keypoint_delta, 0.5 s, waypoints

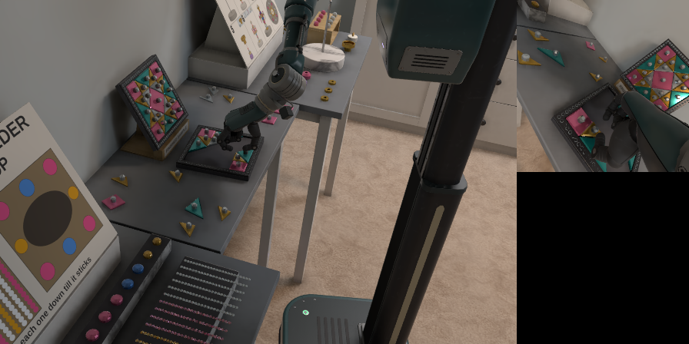R 7 804 1166, -5 100 -1, -99 -5 -16, 13, tips 17 27 107, 18 66 108, 6 44 67, -10 42 59, -22 40 54. Base. Camera 1640, 5 60 80, 100 -8 0

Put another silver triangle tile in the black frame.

R461480669502495548492494553t500500500i500502500m500500506r500499507l500499505 B500500500
